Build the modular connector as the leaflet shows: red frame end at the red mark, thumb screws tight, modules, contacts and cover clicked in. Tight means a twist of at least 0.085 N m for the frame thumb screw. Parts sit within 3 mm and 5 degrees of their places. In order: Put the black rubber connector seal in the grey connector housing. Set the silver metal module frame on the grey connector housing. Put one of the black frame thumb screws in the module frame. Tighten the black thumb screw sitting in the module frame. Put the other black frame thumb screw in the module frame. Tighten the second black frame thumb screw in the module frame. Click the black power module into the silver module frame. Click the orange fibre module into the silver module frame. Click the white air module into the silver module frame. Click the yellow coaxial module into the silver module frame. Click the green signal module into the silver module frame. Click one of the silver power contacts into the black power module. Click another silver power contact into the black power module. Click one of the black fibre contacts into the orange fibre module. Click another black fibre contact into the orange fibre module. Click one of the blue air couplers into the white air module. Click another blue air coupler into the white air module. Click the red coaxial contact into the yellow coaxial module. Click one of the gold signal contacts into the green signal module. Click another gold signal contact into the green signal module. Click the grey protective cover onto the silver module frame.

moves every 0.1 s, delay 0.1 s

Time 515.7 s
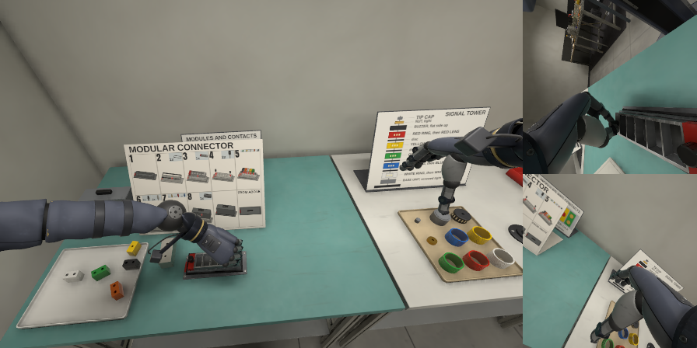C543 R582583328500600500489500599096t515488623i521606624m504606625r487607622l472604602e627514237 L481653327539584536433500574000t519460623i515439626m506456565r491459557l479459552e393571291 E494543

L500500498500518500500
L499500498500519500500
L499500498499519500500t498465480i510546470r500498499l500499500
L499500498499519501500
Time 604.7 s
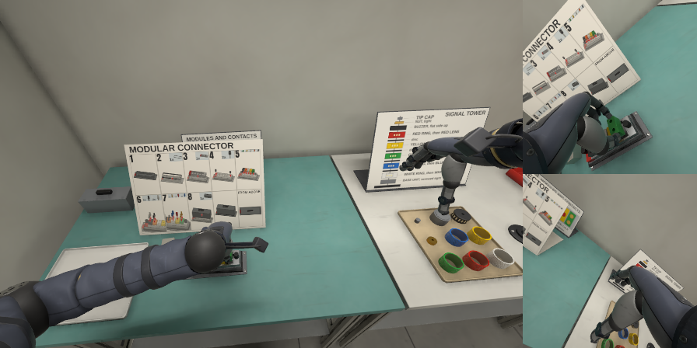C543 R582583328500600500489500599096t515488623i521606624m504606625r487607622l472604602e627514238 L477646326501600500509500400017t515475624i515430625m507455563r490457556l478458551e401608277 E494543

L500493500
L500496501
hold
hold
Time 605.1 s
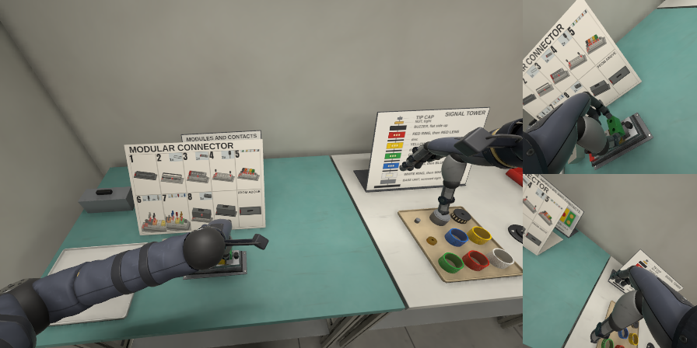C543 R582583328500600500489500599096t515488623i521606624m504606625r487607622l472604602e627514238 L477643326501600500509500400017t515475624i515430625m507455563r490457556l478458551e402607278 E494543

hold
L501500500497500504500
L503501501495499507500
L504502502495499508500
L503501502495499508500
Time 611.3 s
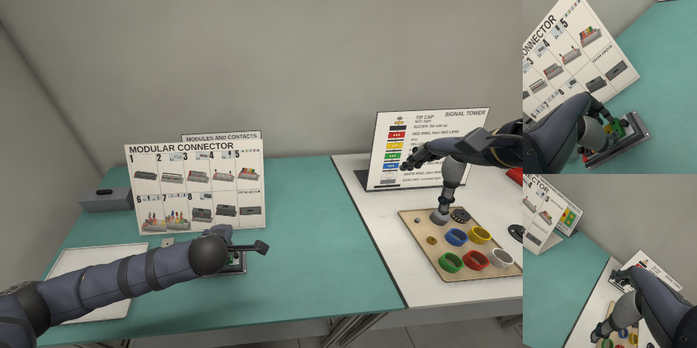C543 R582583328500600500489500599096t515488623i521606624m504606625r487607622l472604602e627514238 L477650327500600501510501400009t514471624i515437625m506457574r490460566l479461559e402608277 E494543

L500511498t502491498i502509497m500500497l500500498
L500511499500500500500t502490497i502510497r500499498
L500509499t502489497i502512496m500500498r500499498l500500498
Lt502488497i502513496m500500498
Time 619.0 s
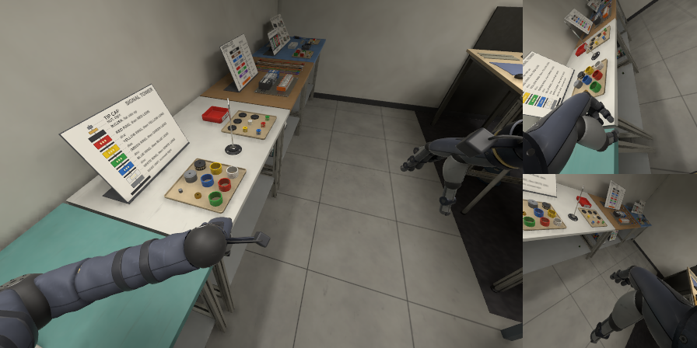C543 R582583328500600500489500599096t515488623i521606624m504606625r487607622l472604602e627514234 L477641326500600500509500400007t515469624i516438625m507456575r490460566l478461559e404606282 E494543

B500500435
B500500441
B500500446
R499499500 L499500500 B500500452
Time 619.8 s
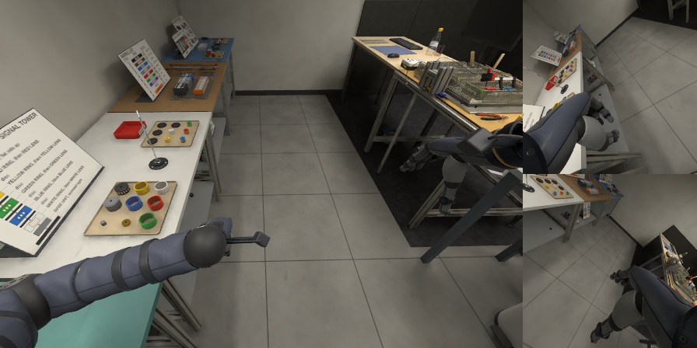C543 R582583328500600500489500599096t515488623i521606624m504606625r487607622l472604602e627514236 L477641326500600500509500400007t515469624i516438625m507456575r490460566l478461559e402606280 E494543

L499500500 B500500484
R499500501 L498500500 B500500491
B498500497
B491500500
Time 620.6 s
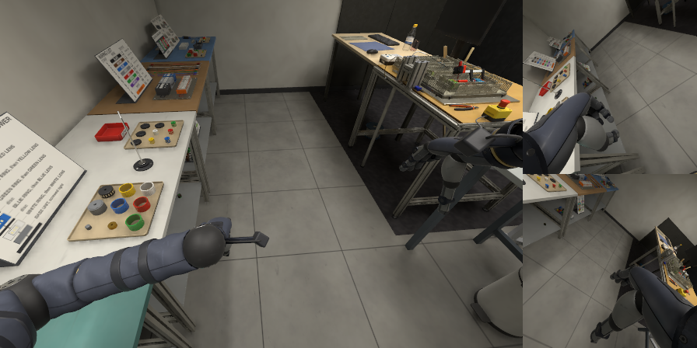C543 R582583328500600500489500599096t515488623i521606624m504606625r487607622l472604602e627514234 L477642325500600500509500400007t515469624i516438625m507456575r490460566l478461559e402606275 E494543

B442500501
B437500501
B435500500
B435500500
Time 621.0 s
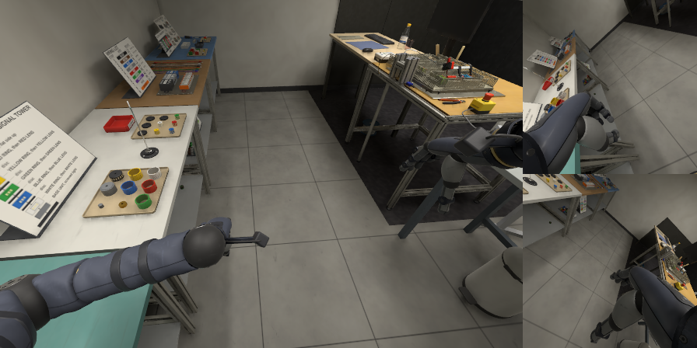C543 R582583328500600500489500599096t515488623i521606624m504606625r487607622l472604602e627514234 L477641326500600500509500400007t515469624i516438625m507456575r490460566l478461559e402606275 E494543

B437500500
B442500500
B450500500
B459500500
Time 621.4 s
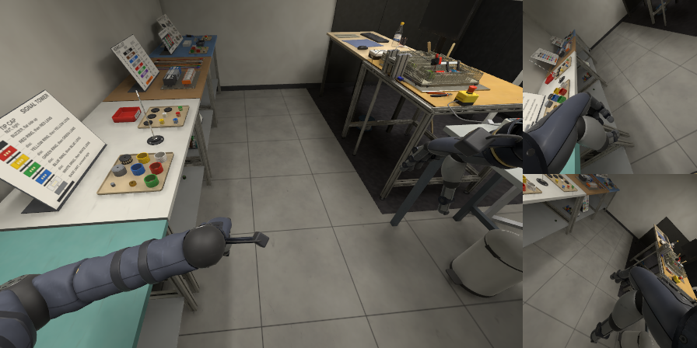C543 R582583328500600500489500599096t515488623i521606624m504606625r487607622l472604602e627514236 L477641326500600501509501400007t515469624i516438625m507456575r490460566l478461559e402606278 E494543

B469500500
B481500500
B493500501
B501500506
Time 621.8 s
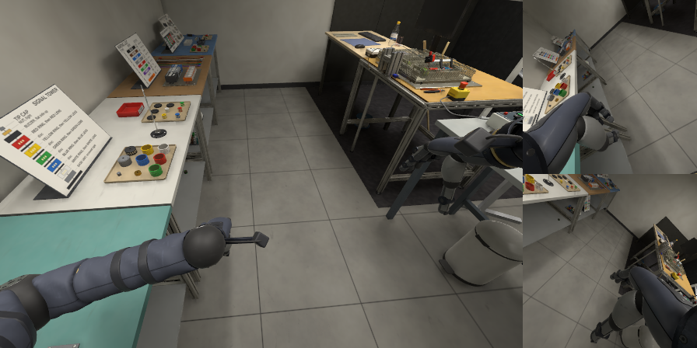C543 R582583328500600501489499599096t515488623i521606624m504606625r487607622l472604602e626514239 L477641326500600501509501400007t515469624i516438625m507456575r490460566l478461559e401606280 E494543

B504500516
B507500528
R498499499 B509501540
L498500499 B511501550
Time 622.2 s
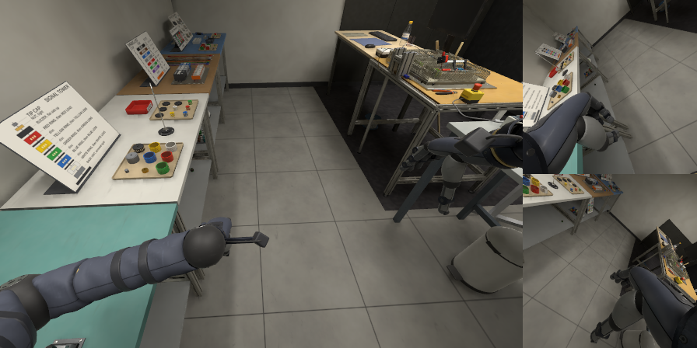C543 R582583328500600500489500599096t515488623i521606624m504606625r487607622l472604602e626514241 L477641326500600500510500400007t515469624i516438625m507456575r490460566l478461559e400606278 E494543

R498500501 B513501558
B515501565
R499501502 B516501571
R499500501 B517501575
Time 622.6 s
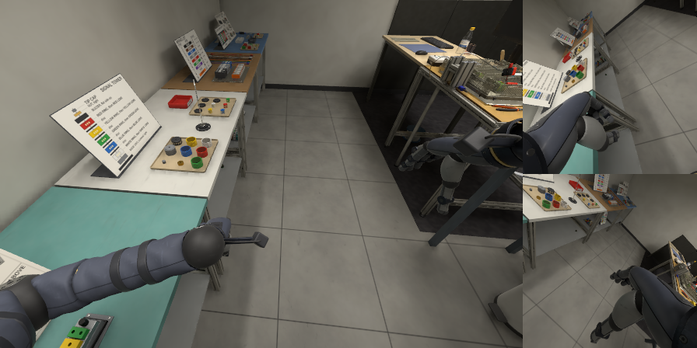C543 R581583328500600500489500599096t515488623i521606624m504606625r487607622l472604602e626514242 L476641326500600500510500400007t515469624i516438625m507456575r490460566l478461559e399606277 E494543

B518501578
B518502579
L499500500 B517502578
B516501573
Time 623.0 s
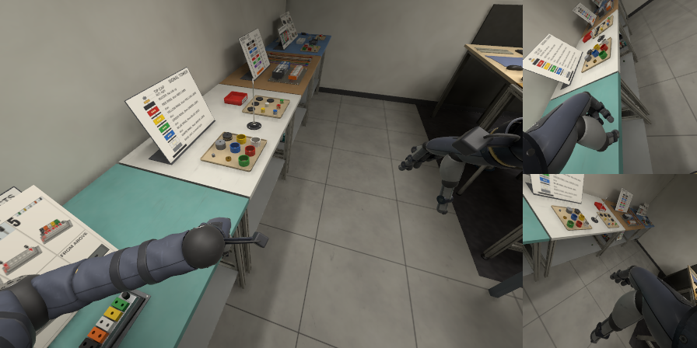C543 R581583328500600500489500599096t515488623i521606624m504606625r487607622l472604602e626514243 L476641326500600500509500400007t515469624i516438625m507456575r490460566l478461559e399606277 E494543

L500499499 B516501568
B515501564
B512501557
B510501547
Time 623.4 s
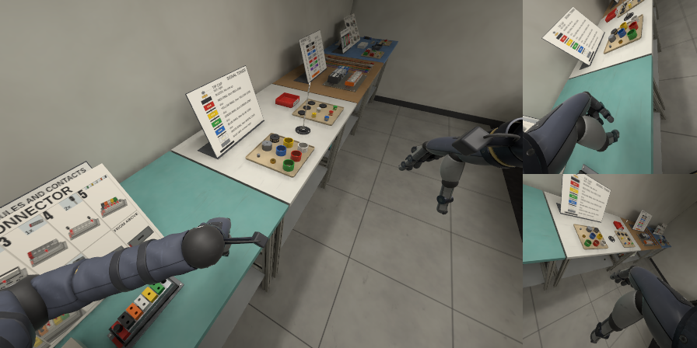C543 R581583328500600500489500599096t515488623i521606624m504606625r487607622l472604602e626514241 L476641326500600500509500400007t515469624i516438625m507456575r490460566l478461559e400606277 E494543

B508501537
R501499498 L501499499 B506501526
R502500498 B503501514
R502500498 L502500500
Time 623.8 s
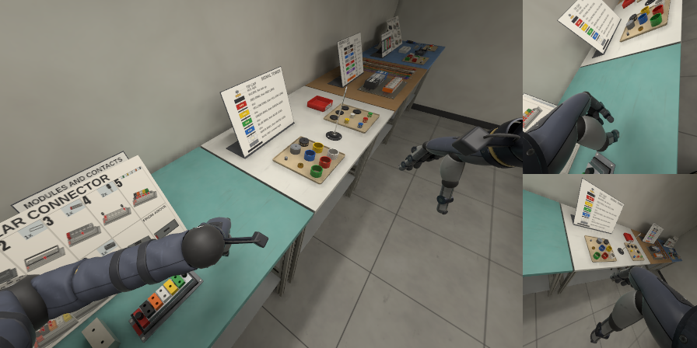C543 R582583328500600500489500599096t515488623i521606624m504606625r487607622l472604602e627514238 L477641326500600500509500400007t515469624i516438625m507456575r490460566l478461559e401606279 E494543

hold
hold
hold
L499500500
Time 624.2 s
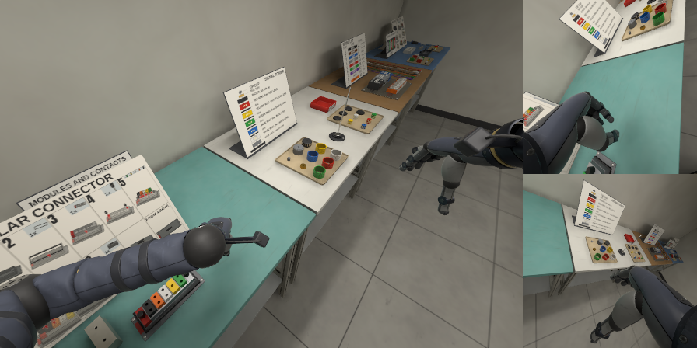C543 R582583328500600500489500599096t515488623i521606624m504606625r487607622l472604602e626514238 L477641326500600500509500400007t515469624i516438625m507456575r490460566l478461559e401606279 E494543

hold
hold
hold
E506501
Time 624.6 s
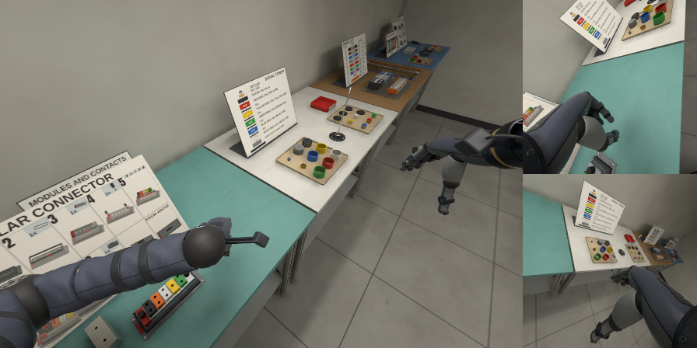C543 R582583328500600500489500599096t515488623i521606624m504606625r487607622l472604602e627514238 L477641326500600500509500400007t515469624i516438625m507456575r490460566l478461559e402606279 E494543

E525502
E556505
E590508
E619511
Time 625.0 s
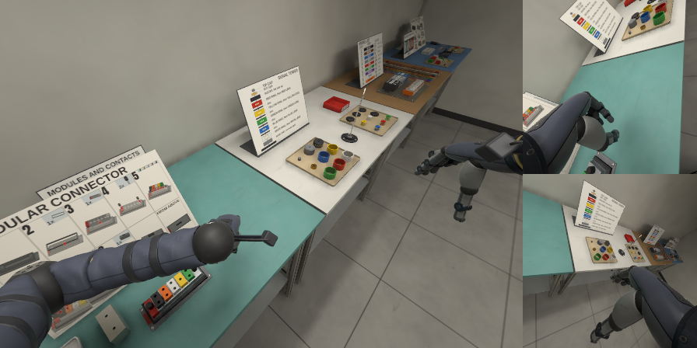C544 R594583316500600500503500600096t515488623i521606624m504606625r487607622l472604602e627514221 L490641328500600500496500400007t515469624i516438625m507456575r490460566l478461559e409606292 E502544

E638513
E645514
E640513
E622512
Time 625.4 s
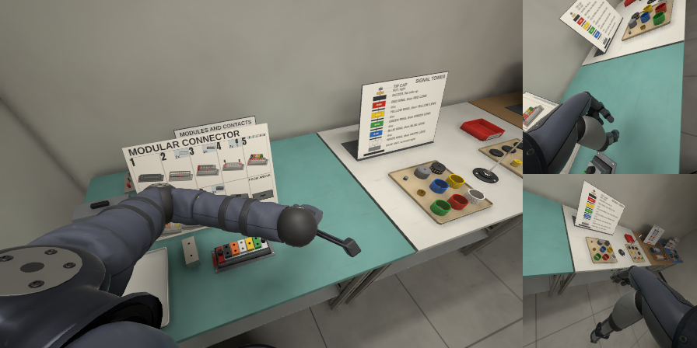C547 R627581251500600500557500582096t515488623i521606624m504606625r487607622l472604602e602513154 L546640318500600500442500419007t515469624i516438625m507456575r490460566l478461559e459605332 E535547

E594509
E558505
hold
hold
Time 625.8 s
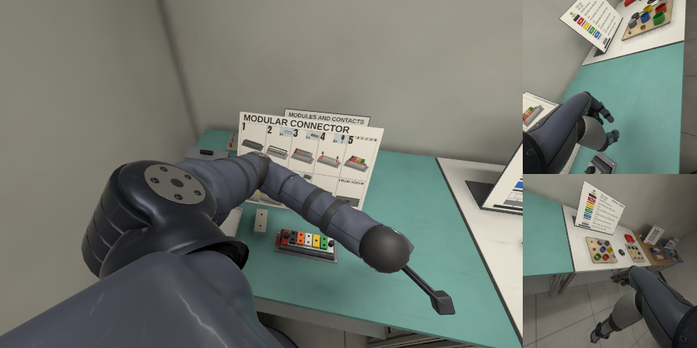C549 R625581202500600500584500554096t515488623i521606624m504606625r487607622l472604602e565512121 L577639295500600500415500447007t515469624i516438625m507456575r490460566l478461559e501604341 E558549

hold
hold
hold
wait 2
Le495513492
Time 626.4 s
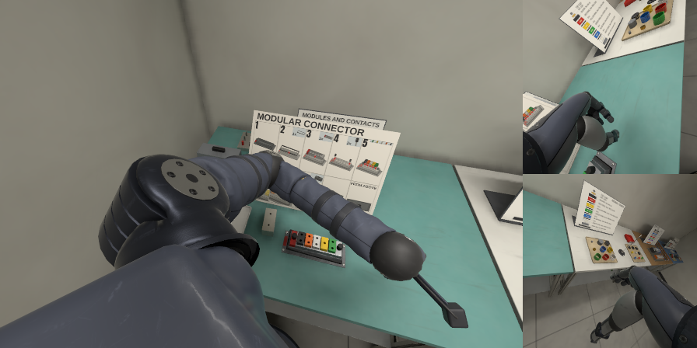C549 R625581199500600500585500552096t515488623i521606624m504606625r487607622l472604602e563512120 L578639293500600500414500449007t515469624i516438625m507456575r490460566l478461559e504604341 E559549

Le489527481
Le486533474
Le486532471
Le487530469
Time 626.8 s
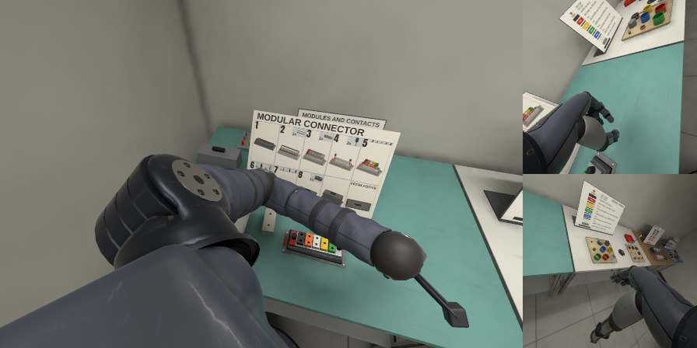C549 R625581199500600500585500552096t515488623i521606624m504606625r487607622l472604602e563512120 L578639293500600500414500449007t515469624i516438625m507456575r490460566l478461559e498616331 E559549

L500500500e488528466
Le489527463
Le490525461
Le492521460
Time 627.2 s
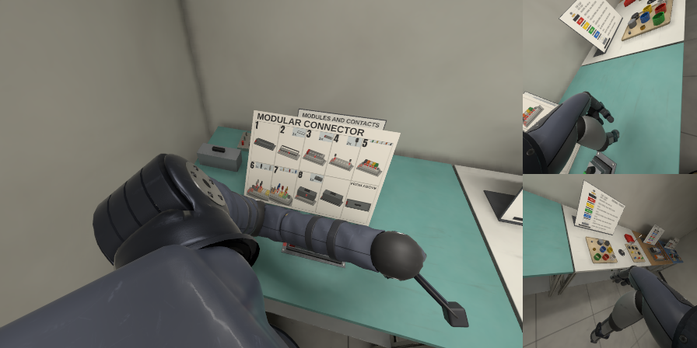C549 R625581199500600500585500552096t515488623i521606624m504606625r487607622l472604602e563512120 L578639293500600499414500449007t515469624i516438625m507456575r490460566l478461559e494628316 E559549

Le495513473
hold
hold
L498500502500501500500
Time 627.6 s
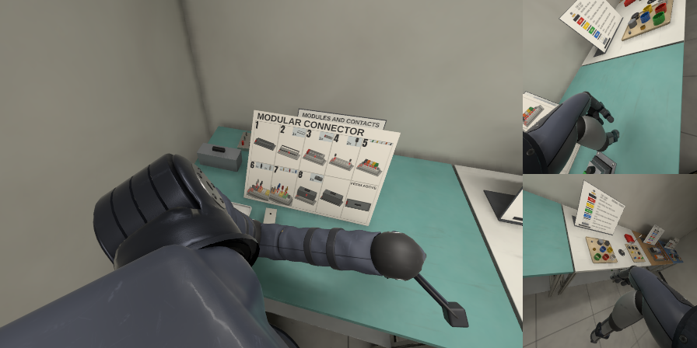C549 R625581199500600500585500552096t515488623i521606624m504606625r487607622l472604602e563512120 L578639293500600500414500449007t515469624i516438625m507456575r490460566l478461559e493631309 E559549

L489495512499505501500
L479489525498511502500
L471484536498515503500
L466482542497518504500
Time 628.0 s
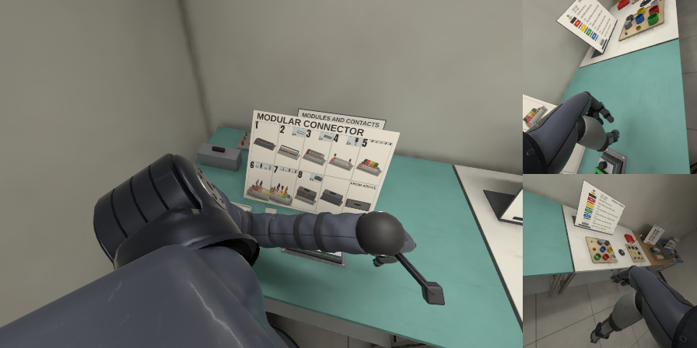C549 R625581199500600500585500552096t515488623i521606624m504606625r487607622l472604602e563512120 L572636300498600498409498458007t515469624i516438625m507456575r490460566l478461559e488630315 E559549

L464480545496519504500
L463480545496519504500
L463481543496518503500
L463481543495518503500
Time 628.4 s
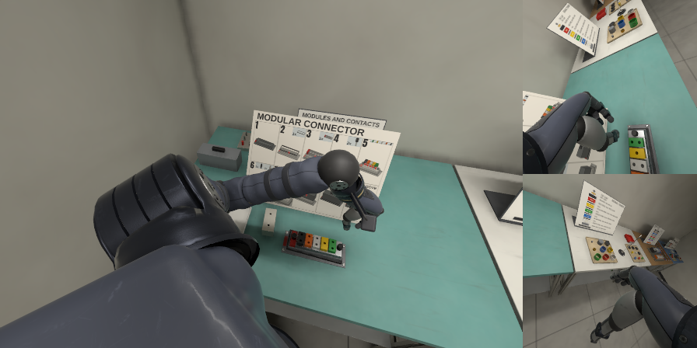C549 R625581199500600500585500552096t515488623i521606624m504606625r487607622l472604602e563512120 L554627321491599495401491489007t515469624i516438625m507456575r490460566l478461559e467618334 E559549

L460483542495515502500e459473518
L457487540496512501500e457477508
L453492536498507500500e453483497
L450495532500502498500e452490485
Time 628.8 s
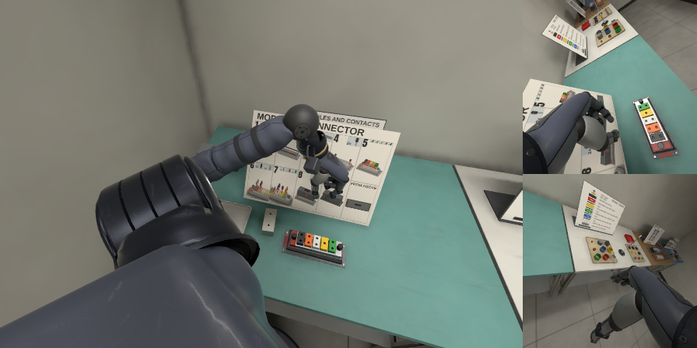C549 R625581199500600500585500552096t515488623i521606624m504606625r487607622l472604602e563512120 L535621338489599491401490507007t515469624i516438625m507456575r490460566l478461559e448608338 E559549

L447499528501497496500e454502470
L445504524502493495500e459511457
L443507522503489495500e465516448
L442509520503487495500
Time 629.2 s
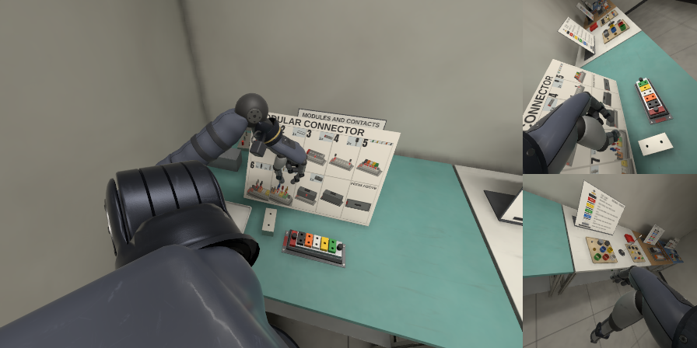C549 R625581199500600500585500552096t515488623i521606624m504606625r487607622l472604602e563512120 L515621348496600493400496500007t515469624i516438625m507456575r490460566l478461559e433609326 E559549

L442510519502487494500
L442511520502486494500
L444511523502485494500
L447511528501485495500
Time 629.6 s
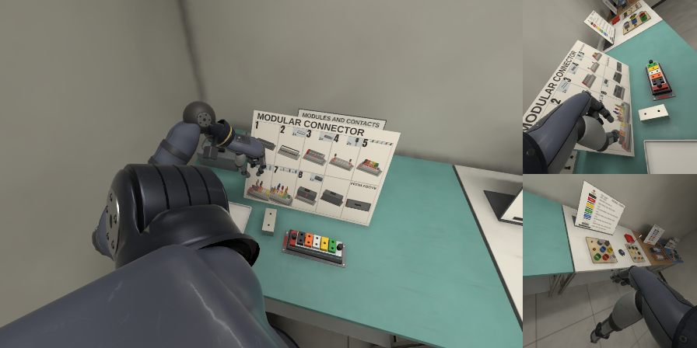C549 R625581199500600500585500552096t515488623i521606624m504606625r487607622l472604602e563512120 L488625359509600498403508478007t515469624i516438625m507456575r490460566l478461559e422616299 E559549

L455510537500484496500
L464509546500484498500
L477507553500484500500
L488505558500484502500
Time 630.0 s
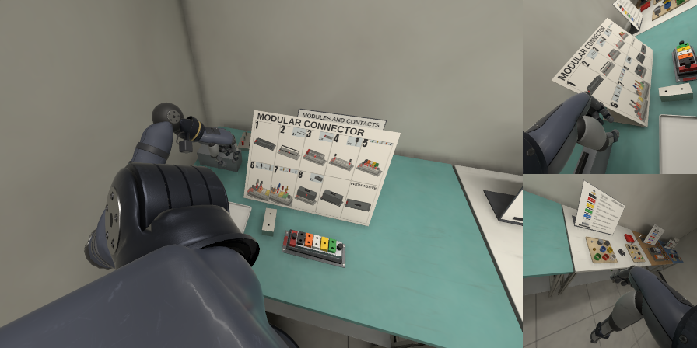C549 R625581199500600500585500552096t515488623i521606624m504606625r487607622l472604602e563512120 L472628377514599501411513457007t515469624i516438625m507456575r490460566l478461559e423615300 E559549

L497504559500485504500
L502504560501486505500
L505504560501486504500
L506506560501486504500
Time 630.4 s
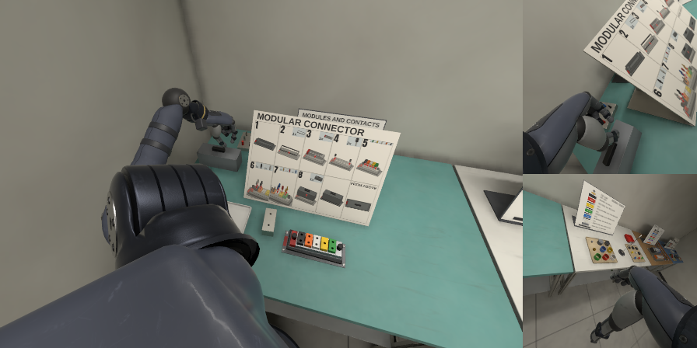C549 R625581199500600500585500552096t515488623i521606624m504606625r487607622l472604602e563512120 L471630403508600503421509439007t515469624i516438625m507456575r490460566l478461559e426610318 E559549

L508513558500487504500
L512520556500488504500
L516529550499491504500
L519535542498493503500
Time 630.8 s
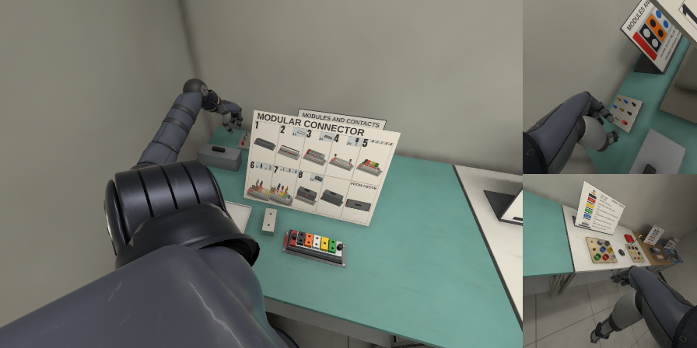C549 R625581199500600500585500552096t515488623i521606624m504606625r487607622l472604602e563512120 L475637427502600502431503427007t515469624i516438625m507456575r490460566l478461560e436603335 E559549

L518534530499496502500
L515527519499498502500
L509517509
L505508503
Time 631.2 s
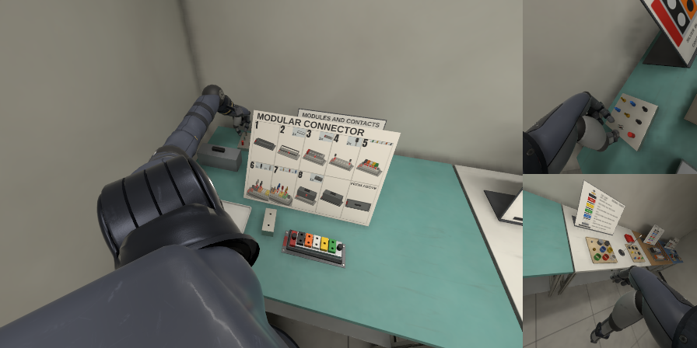C549 R625581199500600500585500552096t515488623i521606624m504606625r487607622l472604602e563512120 L481648436500600500434500425007t515469624i516438625m507456575r490460566l478461560e446601342 E559549

hold
L501501500
hold
hold
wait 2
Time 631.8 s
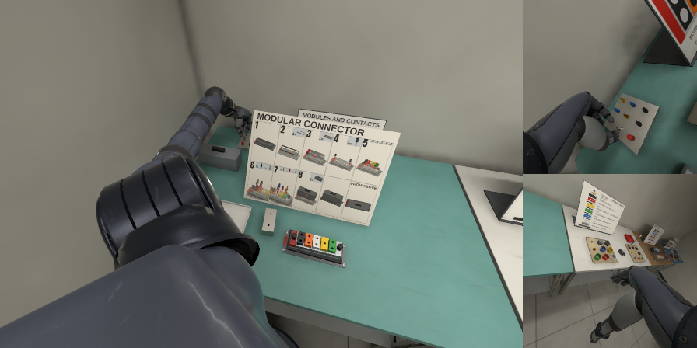C549 R625581199500600500585500552096t515488623i521606624m504606625r487607622l472604602e563512120 L481649436500600500434500425007t515469624i516438625m507456575r490460566l478461560e447601343 E559549

L499507500500499500500
L499513501
L500514501
L500511501
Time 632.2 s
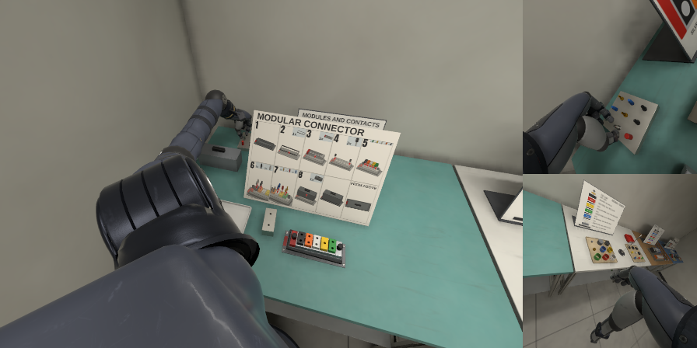C549 R625581199500600500585500552096t515488623i521606624m504606625r487607622l472604602e563512120 L481653437500600500435500424007t515469624i516438625m507456575r490460566l478461560e448602343 E559549

L500507500
hold
hold
Lt500497500i500504500
Lt499496500i500505500
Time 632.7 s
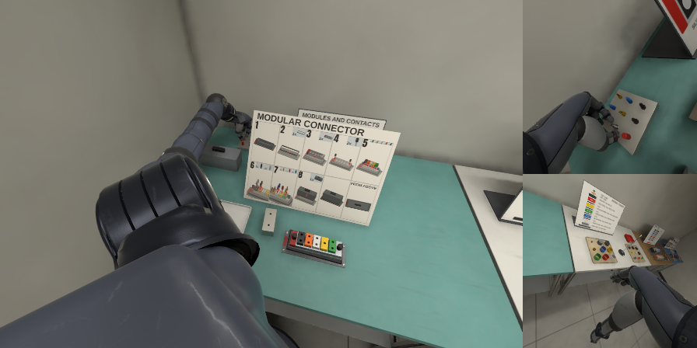C549 R625581199500600500585500552096t515488623i521606624m504606625r487607622l472604602e563512120 L481655437500600500435500424007t515469624i516438625m507456575r490460566l478461560e449603343 E559549

Lt500496500i501505500
Lt500496500i501505500
Lt500496500i500505500
Lt500496500i500504500
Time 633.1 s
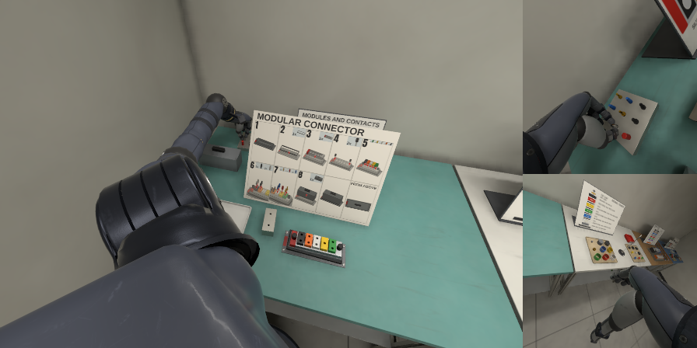C549 R625581199500600500585500552096t515488623i521606624m504606625r487607622l472604602e563512120 L481655437500600500435500424000t515464624i516444626m507456575r490460566l478461560e449603343 E559549

Lt500497499i500504498m500500499
Lt501493497i502508496m500500497r500500498l501500498
L499500500t501489496i502512495r500500497
L499496500i502511496m500500497r500500497l501499497
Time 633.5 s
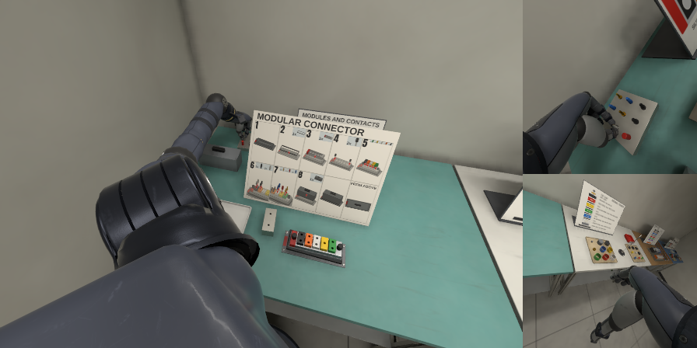C549 R625581199500600500585500552096t515488623i521606624m504606625r487607622l472604602e563512120 L481655437500600500435500424000t515463624i516445625m507456573r490460565l479461558e449603343 E559549

L500492500m500500497r500500497
L500489500m500500497r500500497l501500498
L500489499m500500497r500500497l500500498
L500491500
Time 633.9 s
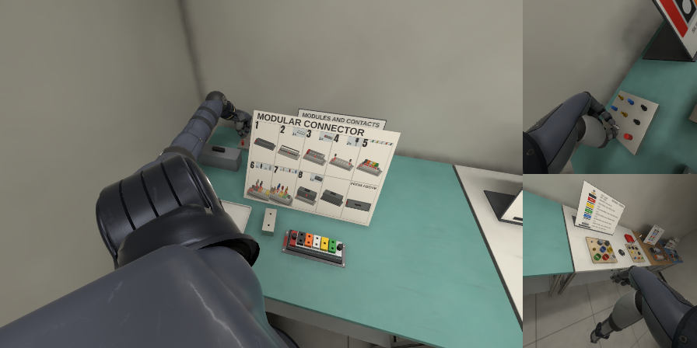C549 R625581199500600500585500552096t515488623i521606624m504606625r487607622l472604602e563512120 L481652437500600500435500424000t515463624i517446625m507456569r490460561l479460555e447602343 E559549

Lm500500497r500499497l500500498
L500498500
Lm500500497r500499497l500499498
hold
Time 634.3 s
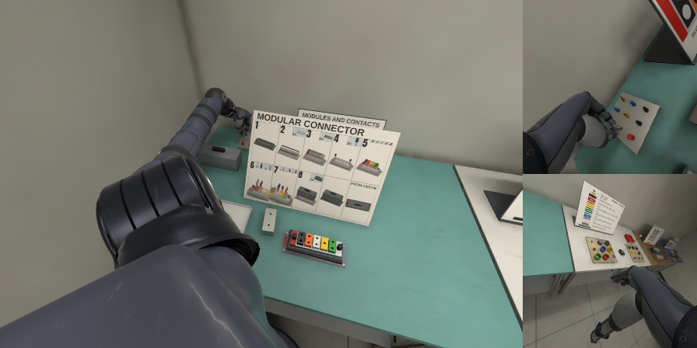C549 R625581199500600500585500552096t515488623i521606624m504606625r487607622l472604602e563512120 L481650437500600500435500424000t515463624i517446625m507456566r490459558l479460553e447601343 E559549

hold
L498487488499506500500m500499498r500499499l500499499
L496474474497512499500
L492468460497518499500
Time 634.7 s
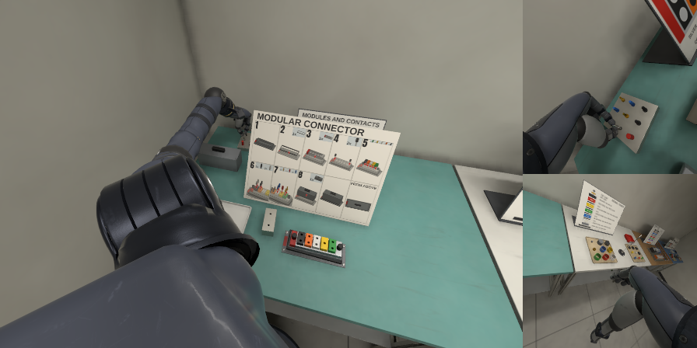C549 R625581199500600500585500552096t515488623i521606624m504606625r487607622l472604602e563512120 L480646433500600499431499428000t515463624i517446625m507455563r490458556l478459551e442601340 E559549

L491469451497523499500
L490473445497523498500
L489478443498521497500e479513471
L488484441501518495500
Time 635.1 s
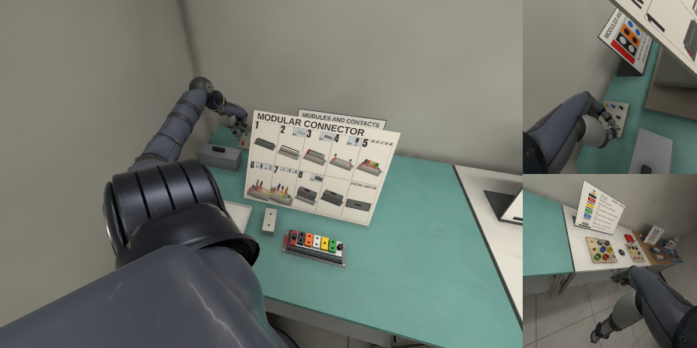C549 R625581199500600500585500552096t515488623i521606624m504606625r487607622l472604602e563512120 L477634412501600496412499452000t515463624i517446625m507455563r490458556l478458551e431604330 E559549

L488489439503515494500
L490494437504514494500
L494498437505515494500
L505501439505519496500
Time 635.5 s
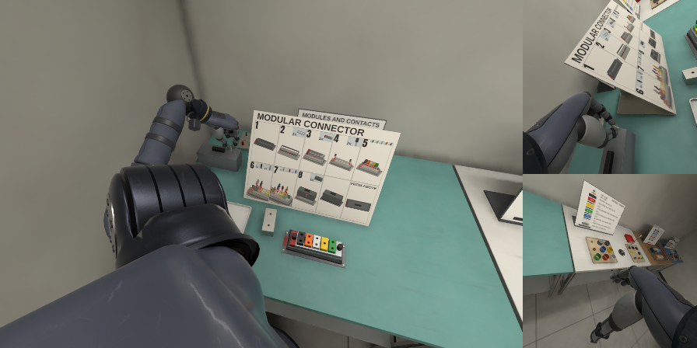C549 R625581199500600500585500552096t515488623i521606624m504606625r487607622l472604602e563512120 L473630386509600502404509474000t515463624i517446625m507455563r490458556l478458551e425614309 E559549

L517502441504524498500
L530504446503529501500
L539505451502533503500
L543505455501535504500
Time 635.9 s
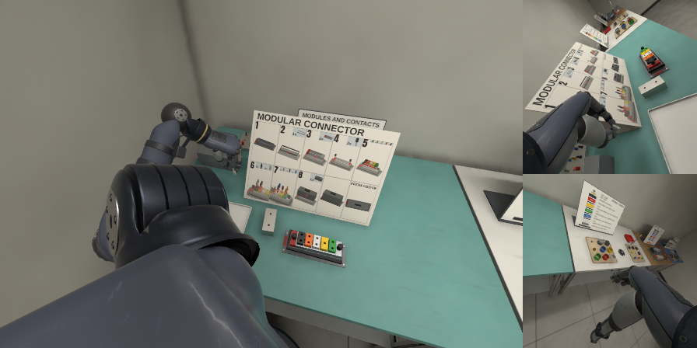C549 R625581199500600500585500552096t515488623i521606624m504606625r487607622l472604602e563512120 L482631362511599505401511511000t515463624i517446625m507455563r490458556l478458551e424616302 E559549

L544505456500535504500
L545504457500535504500e506491532
L546504457500535503500t502489496i501509496r499499499e506482542
L546505456499535503500
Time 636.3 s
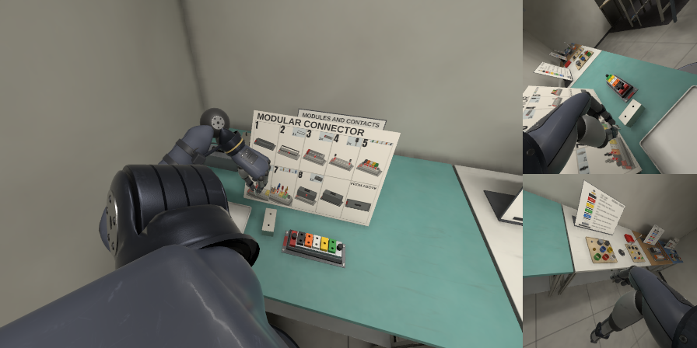C549 R625581199500600500585500552096t515488623i521606624m504606625r487607622l472604602e563512120 L501633344506600502419504559000t515463624i517446625m507455563r490458556l478458551e426611315 E559549

L545505456499534503500
L545502457499532502500
L543500459498528501500e552506533
L534503469498520500500
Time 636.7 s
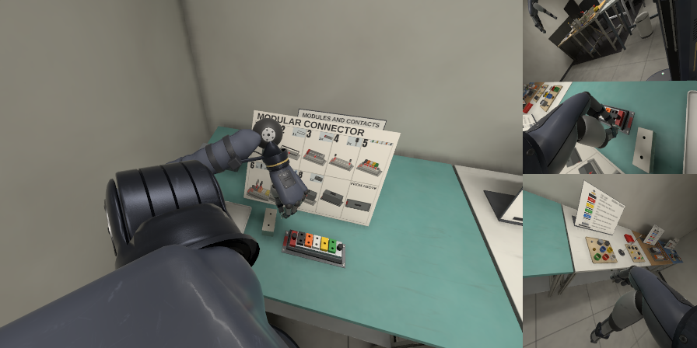C549 R625581199500600500585500552096t515488623i521606624m504606625r487607622l472604602e563512120 L520635325501600499456501590000t515462623i516445625m507455563r489457556l478458551e442609333 E559549

L523507479499513500500
L512507488499507499500
L505504495
L502501499t501493498i501509497
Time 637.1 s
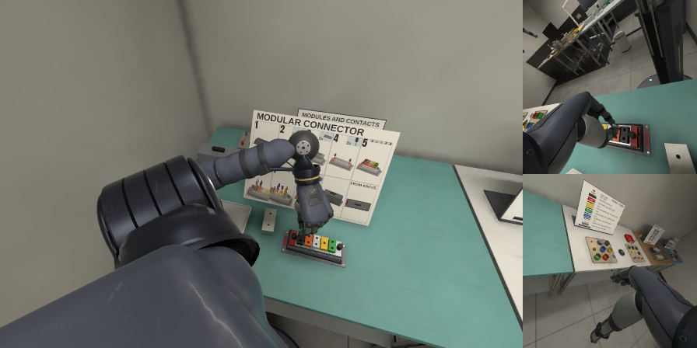C549 R625581199500600500585500552096t515488623i521606624m504606625r487607622l472604602e563512120 L528637317500600497472503596000t515462623i516445625m507455563r489457556l478458551e451613335 E559549

L501500500500500500500t501496499i501506499
Lt501497499i501505499m500500502r500501502l501500501
Lm500501503l501501502
Lr500501503
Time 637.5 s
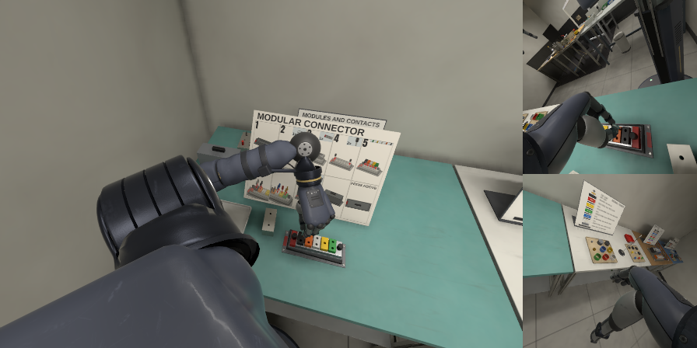C549 R625580199500600500585500552096t515488623i521606624m504606625r487607622l472604602e563512120 L529637317501600497472503596000t516463624i516445626m507455563r489457556l478458551e451613335 E559549

L500504500498500500500t500496499m500500502
L499509500496500501500
L499511500
L500510500t500494498
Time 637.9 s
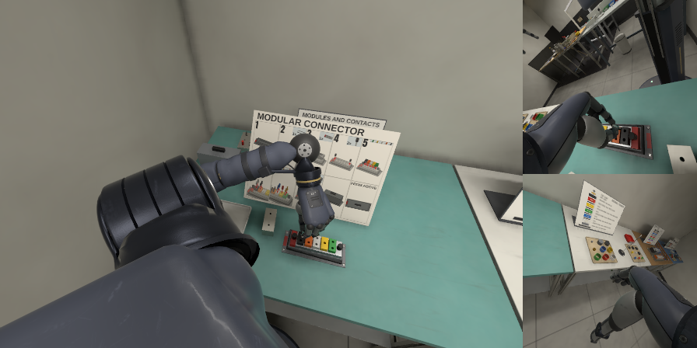C549 R625580199500600500585500552096t515488623i521606624m504606625r487607622l472604602e563512120 L529639317500600494472506596000t515464624i516445626m507456566r490458559l478459553e451613334 E559549

L500507500
Li501506498
Lm500500499
Lr500500499
